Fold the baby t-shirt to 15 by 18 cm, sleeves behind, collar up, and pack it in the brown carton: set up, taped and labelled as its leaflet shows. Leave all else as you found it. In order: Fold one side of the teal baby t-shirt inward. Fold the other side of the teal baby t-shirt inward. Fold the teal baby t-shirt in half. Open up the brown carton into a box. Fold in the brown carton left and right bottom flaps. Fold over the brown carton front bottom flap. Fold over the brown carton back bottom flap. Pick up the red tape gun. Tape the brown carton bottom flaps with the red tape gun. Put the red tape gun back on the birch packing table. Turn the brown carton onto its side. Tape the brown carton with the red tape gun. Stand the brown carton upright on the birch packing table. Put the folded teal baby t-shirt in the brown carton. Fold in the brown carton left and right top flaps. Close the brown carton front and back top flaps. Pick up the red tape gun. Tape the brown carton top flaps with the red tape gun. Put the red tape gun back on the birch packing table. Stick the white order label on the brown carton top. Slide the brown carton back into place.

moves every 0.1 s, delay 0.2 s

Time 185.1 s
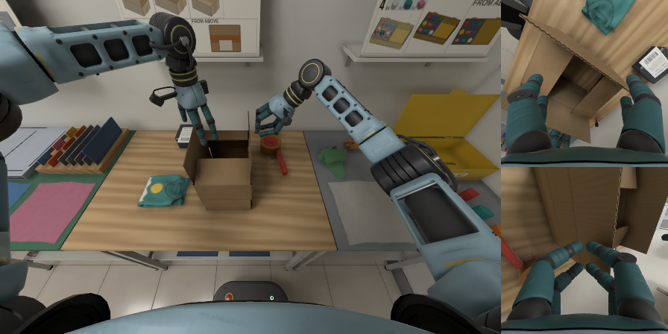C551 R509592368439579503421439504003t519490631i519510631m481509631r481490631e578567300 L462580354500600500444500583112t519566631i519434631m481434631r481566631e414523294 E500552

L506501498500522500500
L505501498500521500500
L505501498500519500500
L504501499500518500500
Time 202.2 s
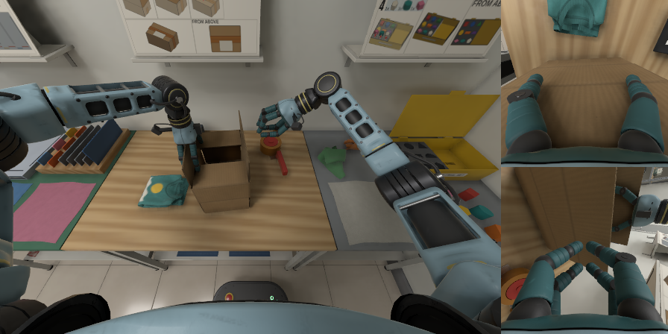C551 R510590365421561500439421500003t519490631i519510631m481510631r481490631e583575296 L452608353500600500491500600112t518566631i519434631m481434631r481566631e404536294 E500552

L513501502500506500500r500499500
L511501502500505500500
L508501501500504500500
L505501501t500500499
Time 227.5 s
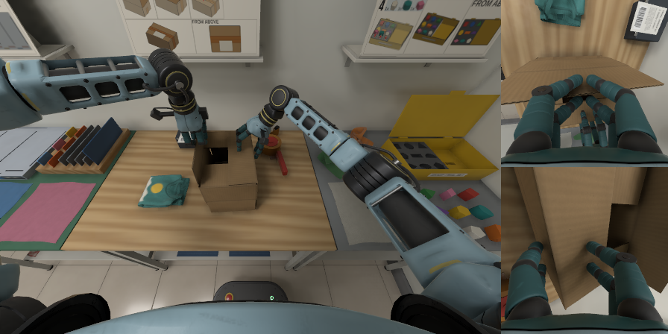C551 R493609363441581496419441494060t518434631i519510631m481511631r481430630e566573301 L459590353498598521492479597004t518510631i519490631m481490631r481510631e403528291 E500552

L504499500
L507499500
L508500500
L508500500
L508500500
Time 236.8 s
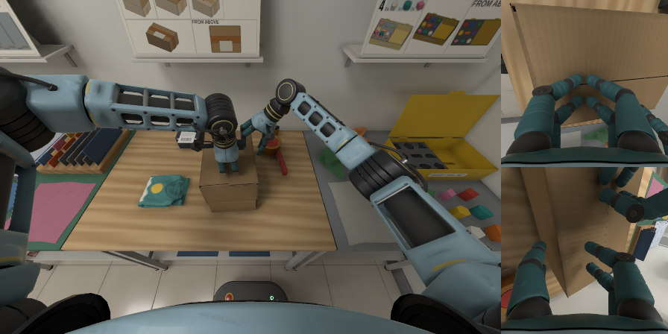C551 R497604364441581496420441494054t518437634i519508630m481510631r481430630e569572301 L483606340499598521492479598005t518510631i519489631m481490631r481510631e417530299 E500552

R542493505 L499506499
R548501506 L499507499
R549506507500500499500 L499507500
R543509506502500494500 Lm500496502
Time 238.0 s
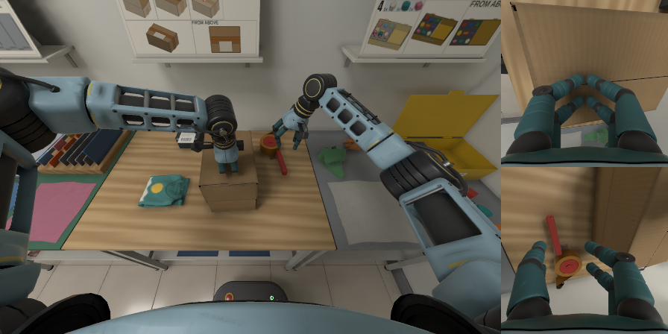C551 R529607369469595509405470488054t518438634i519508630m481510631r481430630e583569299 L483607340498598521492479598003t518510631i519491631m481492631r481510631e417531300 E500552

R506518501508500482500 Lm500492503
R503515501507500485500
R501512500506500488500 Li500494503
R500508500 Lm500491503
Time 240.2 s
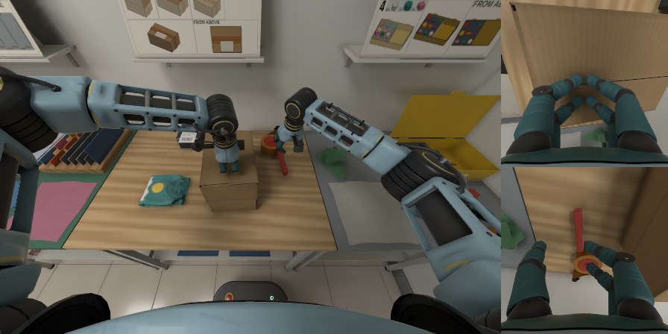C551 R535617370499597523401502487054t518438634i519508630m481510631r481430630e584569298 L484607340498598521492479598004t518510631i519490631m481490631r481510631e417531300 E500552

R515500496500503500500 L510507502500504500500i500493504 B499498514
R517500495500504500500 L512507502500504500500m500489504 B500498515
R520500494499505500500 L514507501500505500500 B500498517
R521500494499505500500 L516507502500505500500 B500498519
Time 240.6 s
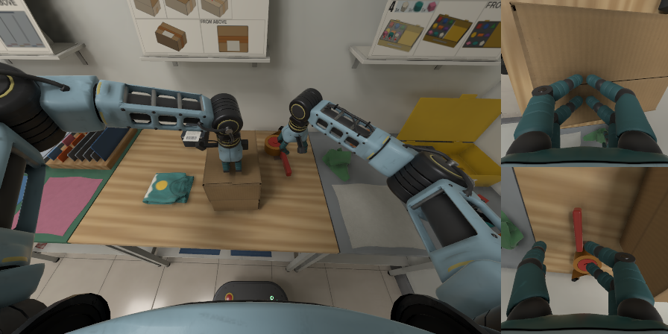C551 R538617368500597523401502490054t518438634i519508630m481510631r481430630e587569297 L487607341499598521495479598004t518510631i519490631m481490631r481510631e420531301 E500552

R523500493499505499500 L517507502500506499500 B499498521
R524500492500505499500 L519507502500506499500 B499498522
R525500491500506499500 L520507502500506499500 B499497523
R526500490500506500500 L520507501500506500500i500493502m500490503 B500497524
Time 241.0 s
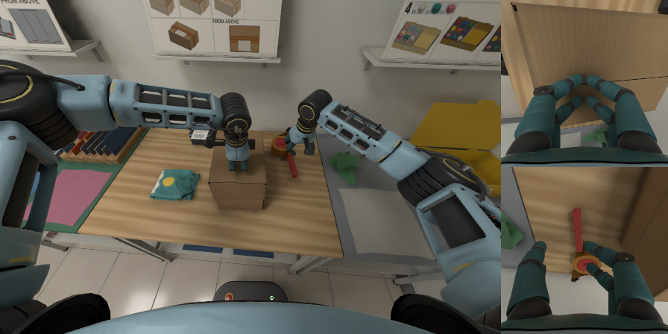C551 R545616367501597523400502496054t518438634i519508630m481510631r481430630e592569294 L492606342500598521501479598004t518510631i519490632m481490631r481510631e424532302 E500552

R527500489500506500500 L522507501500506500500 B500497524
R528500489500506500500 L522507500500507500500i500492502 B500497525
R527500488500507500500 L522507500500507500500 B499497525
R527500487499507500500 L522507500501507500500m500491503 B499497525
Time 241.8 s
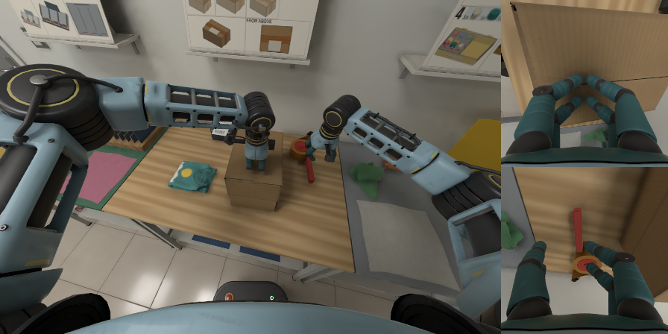C551 R563616359504597522401502510054t518438634i519508630m481510631r481430630e604569285 L507606342504598520514479597004t518510631i519490631m481490631r481510631e435534305 E500552

R524500487499506500500 L520507498500506500500 B499498523
R522500487499506500500 L519507498500506500500 B499498522
R520500487499505500500 L517507498500505501500m500492503 B499498520
R518500488500505499500 L516507497500505500500 B500498518
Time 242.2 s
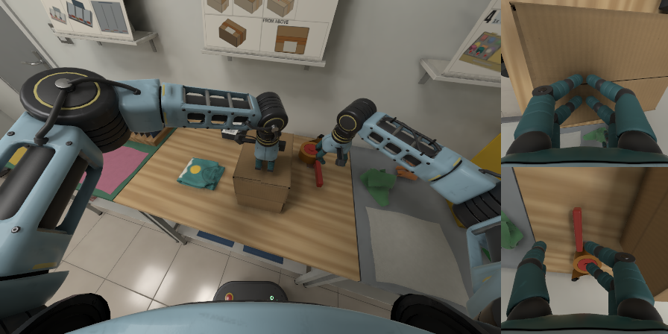C551 R571616355506597522401502516054t518438634i519508630m481510631r481430630e610568279 L514606342505598520521479596004t518510631i519490631m481489631r481510631e441535305 E500552

R517500489500504499500 L515507497500504500500 B500498516
R515500490500504500500 L513507497500504500500 B500498515
R513500491500503500500 L512507498501504500500 B500498513
R511500492500503500500 L510507498 B500499511
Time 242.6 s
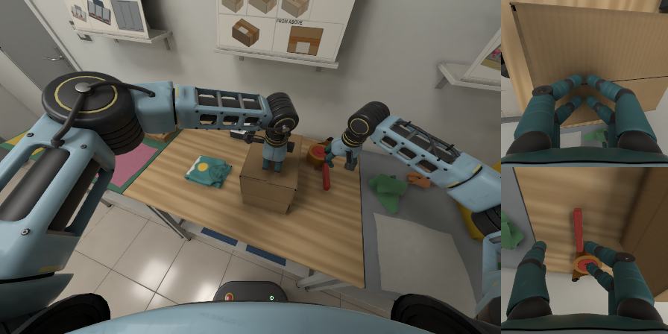C551 R578616351507597522402502522054t518438634i519508630m481510631r481430630e614567275 L520607341506598519526480594004t518510631i519490631m481490631r481510631e446537305 E500552

R509499493 L508507498501503500500 B500499509
R507500495500502500500 L505507499 B499499507
R504500496 L503507500 B500499504
R502500498
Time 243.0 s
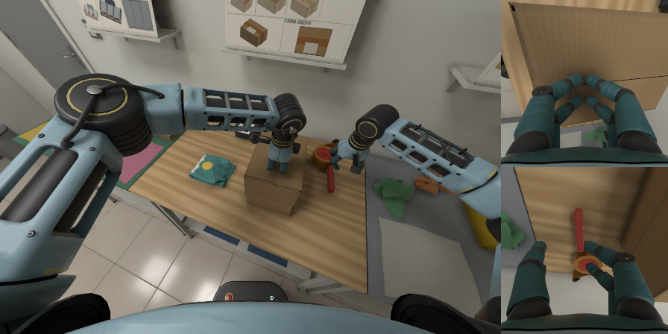C551 R582617348508597522403502525054t518438634i519508630m481510631r481430630e616566271 L524606340507598520530479593004t518510631i519490631m481489631r481510631e449537305 E500552

hold
Lm500493504
hold
hold
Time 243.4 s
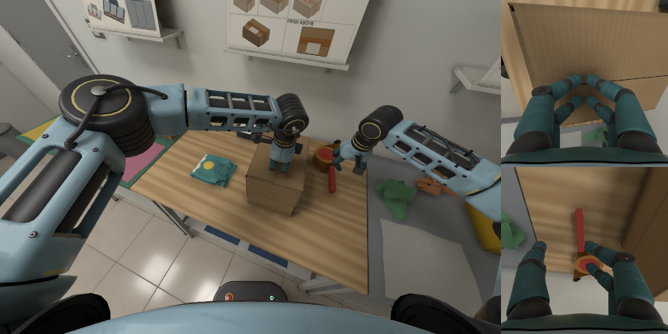C551 R583616347508597522404502526054t518438634i519508630m481510631r481430630e617566270 L525606340507598520531479593005t518510631i519489631m481489631r481510631e450537305 E500552

L499500500m500494503 E494500
Li500494502 E474500
Li500495502 E446500
Lm500496501 E425500
L499502498i500498501 E425500
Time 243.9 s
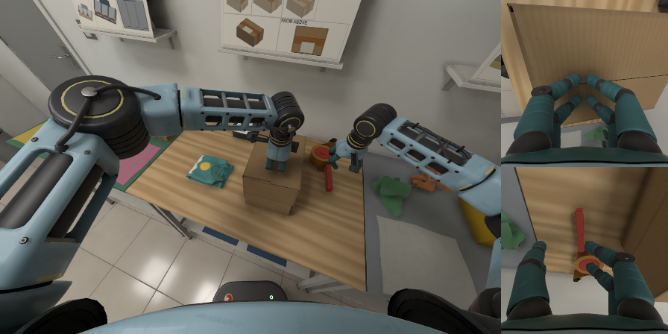C551 R578617351507597522402502522054t518438634i519508630m481510631r481430630e615566275 L519606341506598520526479594007t518510631i519487632m481487633r481510631e446537302 E497552

Lm500498500 E447500
Li500499501
Li500499500m500498500
Lm500499500
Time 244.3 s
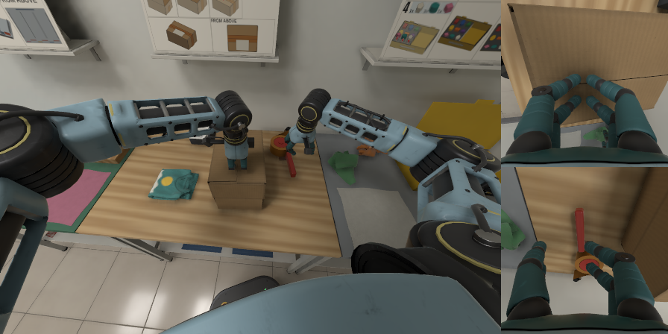C551 R542616368501597523400502494054t518438634i519508630m481510631r481430630e599565305 L489606342500598521499479598007t518510631i519487632m481487633r481510631e429537285 E481552

Li500499500
Li500501500m500499500
Lm500499500
Rt500500499i500516502m500516501r500509502 Lm500500499
R500501501t500508498i500527501m500525500r500516502 Li500501500
R500503503499500500500r500514501
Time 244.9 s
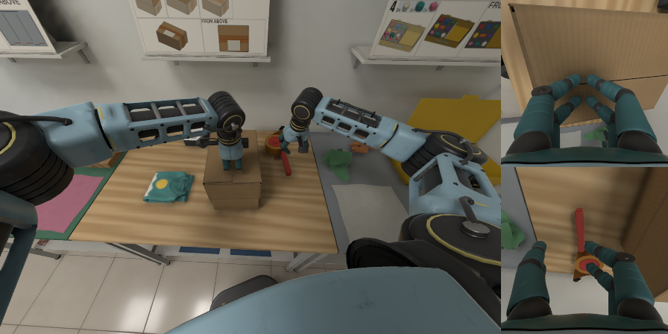C551 R539616369500597523400502492054t518438634i519508630m481510631r481430630e598566307 L487606342500598521497479598006t518510631i519488632m481488632r481510631e428537283 E480552

R500504504t500507498r500511500 Lm500500501
R500505504498500500500t500508498r500510499 Lm500501501
R500505504t500510499r500511499
R500505504498500500500t500511500r500511500 Li500501499
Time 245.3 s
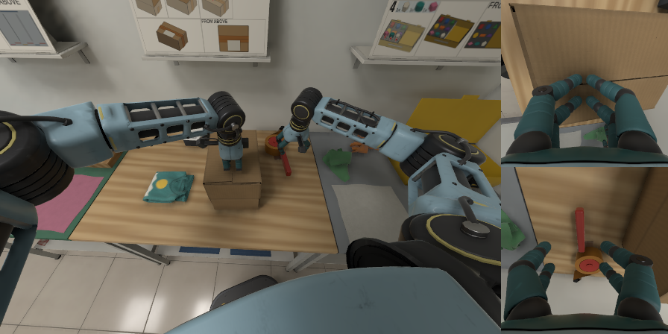C551 R539617370500598522400502492070t518446632i519532632m481533632r481445632e597566308 L487606342500598521497479598005t518510631i519489632m481489631r481510631e428537283 E480552

R500505504t500512500r500512500
R501505505498500500500t500503500i500496499m500495499r500505500
R501505505t500512499i500481496m500481496r500519498
R501505504t500502500i500499500m500499500r500502500
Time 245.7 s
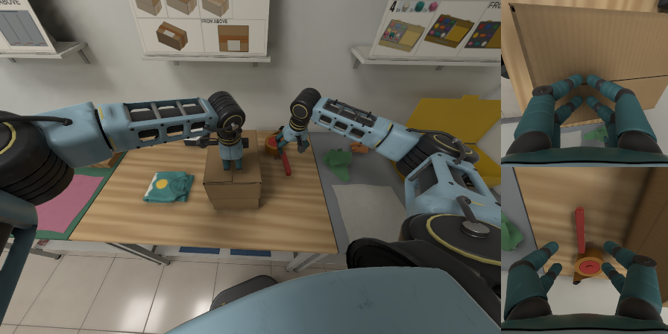C551 R539619371500598520400502492060t518458631i519535632m481535631r481458631e596567309 L487606342500598521497479598003t518510631i519490631m481490631r481510631e428537283 E480552

R500505504499500500500t500513499i500488498m500488498r500517498 Li500499501
R500506504498500500500t500500501i500511501m500511501r500497500
R500506504i500509501m500509501
R500505504498500500500t500496500r500493501
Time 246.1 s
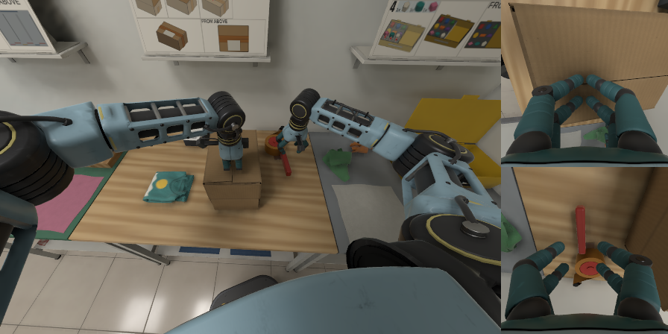C551 R540621373500598519400502492044t518466631i519526630m481526630r481468631e595567309 L487606342500598521497479598003t518510631i519491630m481490631r481510631e428537283 E480552

R500505504 Li500498501
R500505504499500500500i500502500
R500506504499500500500
R500506504498500500500
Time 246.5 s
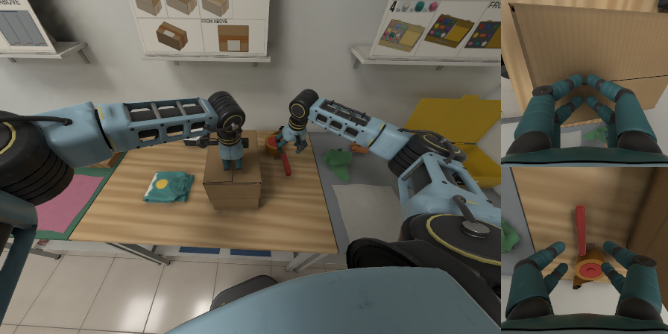C551 R540623374500599516400501492053t518465631i519534631m481534631r481465631e593568310 L487606342500598521497479598003t518510631i519491631m481490631r481510631e428537283 E480552

R500506504 Li500498502
R500505504498500500500
R500505503 Li500497502
R500506503498500500500
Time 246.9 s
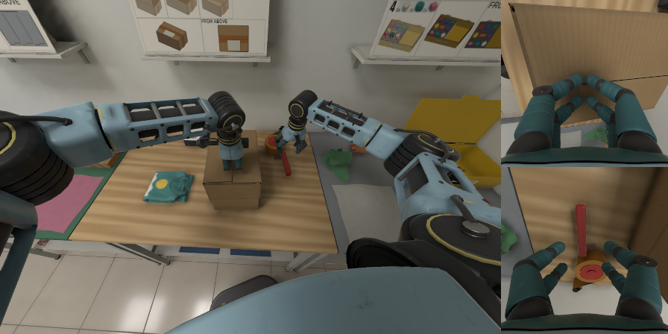C551 R540625376500599514400501492054t518465631i519535631m481535631r481465631e591569311 L487606342500598521497479598003t518510631i519491631m481490631r481510631e428537283 E480552

R500506503 L499501499i500497501
R500506503
R500506503499500500500
R500506503498500500500
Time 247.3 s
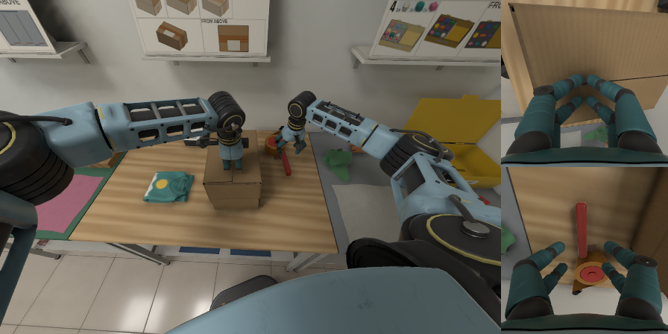C551 R540627377500599512400501491054t518465631i519535631m481535631r481465631e590570312 L487606342500598521497479598003t518510631i519491632m481490631r481510631e428537283 E480552

R500506503 Li500497500
R500506503498500500500 Lm500499501
R500506503
R500506502498500500500
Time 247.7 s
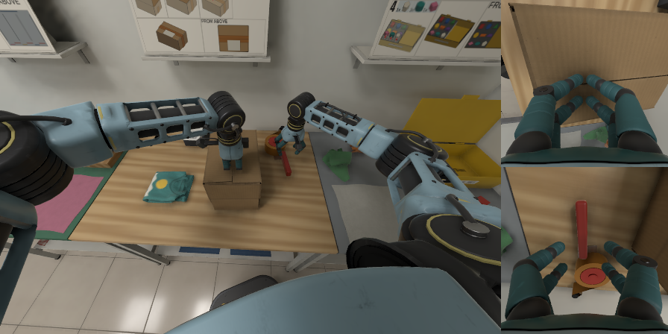C551 R541629379499599510400500491054t518465631i519535631m481535631r481465631e588571313 L487606342500598521497479598003t518510631i519490631m481490631r481510631e428537283 E480552

R500506502
R499506502498500499500
R499506503
R500506503499500500500 Li500496502
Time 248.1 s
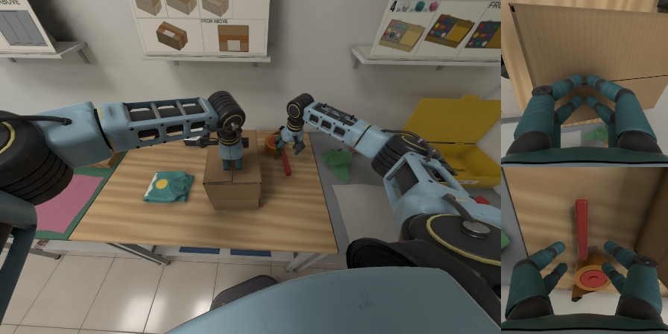C551 R541631380499600508400500491054t518465631i519535631m481535631r481465631e586571313 L487606342500598521497479598004t518510631i519490630m481490631r481510631e428537283 E480552

R500506503499500500500
R500506502498500500500
R499506502 Lm500499500
R500506502
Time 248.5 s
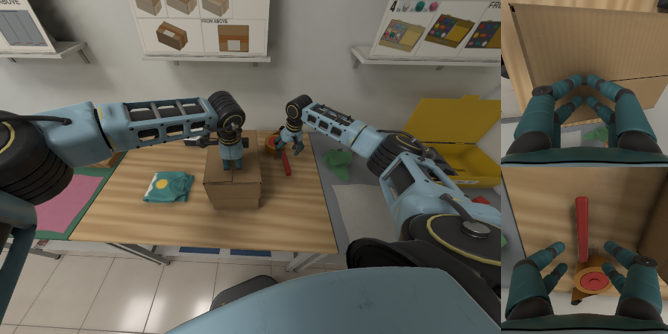C551 R541634381500600506400500491054t518465631i519535631m481535631r481465631e584572314 L487606342500598521497479598004t518510631i519490631m481490631r481510631e428537283 E480552

R499506502499500500500
R500506502
R499506502
R500506502
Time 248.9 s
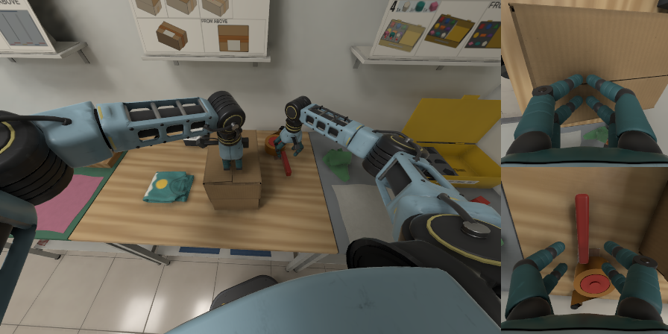C551 R541636382500600504400500491054t518465631i519535631m481535631r481465631e582573315 L487606342500598521497479598004t518510631i519490631m481490631r481510631e428537283 E480552

R499506501 L499501499i500496502
R499506501
R499506501
R499507502 Lm500499500
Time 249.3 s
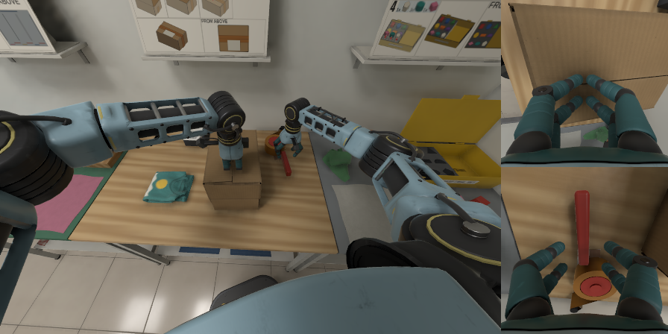C551 R541638383500600504400500491054t518465631i519535631m481535631r481465631e581574315 L487606342500598521497479598004t518510631i519490631m481490631r481510631e428537283 E480552

R500507501
R500507501
R499506500
R499506501 Lm500499501
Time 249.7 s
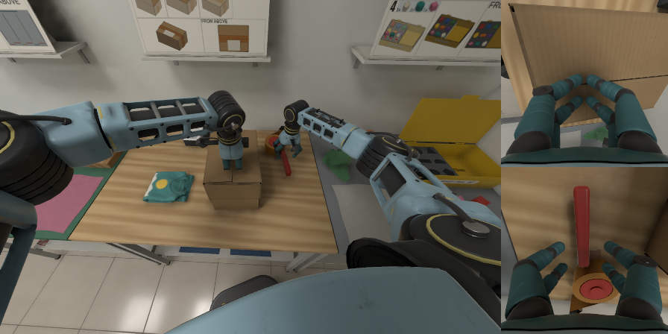C551 R541641384500600504400500491054t518465631i519535631m481535631r481465631e579574316 L487605342500598521497479598004t518510631i519490631m481490631r481510631e428536283 E480552

R499506501 Li500496501
R499507500
R500507500
R500507499
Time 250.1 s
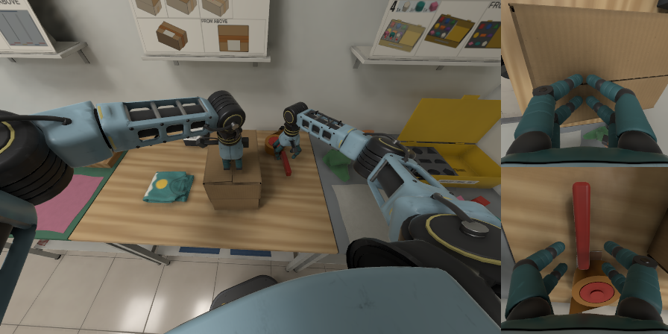C551 R541643384500600504400500491054t518465631i519535631m481535631r481465631e578575316 L487605342500598521497479598004t518510631i519490631m481490631r481510631e428536283 E480552

R500507499
R499507499
R499507499
R499507499 Lm500499501
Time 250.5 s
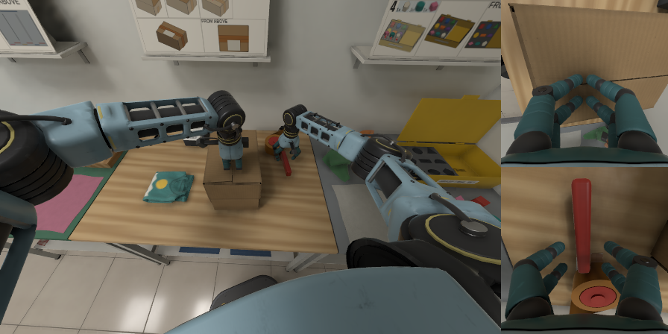C551 R541646385500600504400500491054t518465631i519535631m481535631r481465631e577576316 L487605342500598521497479598004t518510631i519490631m481490631r481510631e428536283 E480552

R500507499
R500507499
R500506499
R500506499
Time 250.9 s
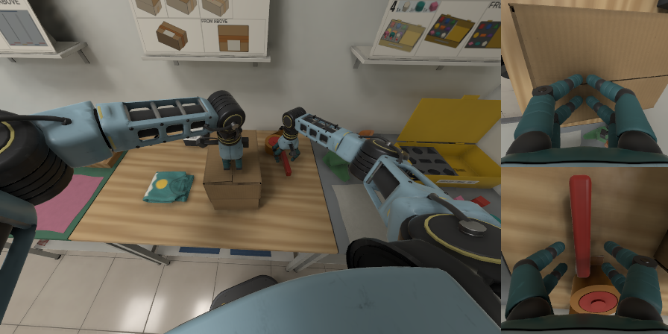C551 R541648385500600504400500491054t518465631i519535631m481535631r481465631e576577316 L487605342500598521497479598004t518510631i519490631m481490631r481510631e428536283 E480552

R499506499
R499507498 L499501499
R499507498
R500505499
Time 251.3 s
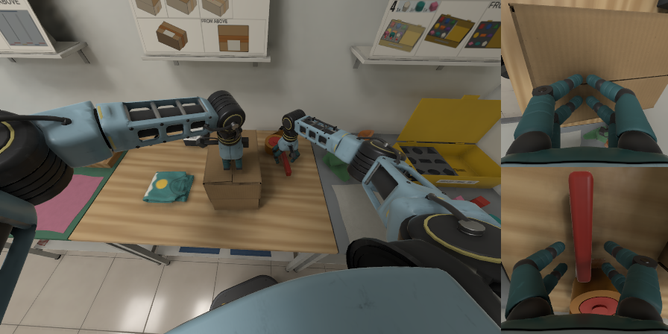C551 R541650385500600504400500491054t518465631i519535631m481535631r481465631e575578316 L487605342500598521497479598004t518510631i519490631m481490631r481510631e428536283 E480552

hold
hold
hold
R499499498
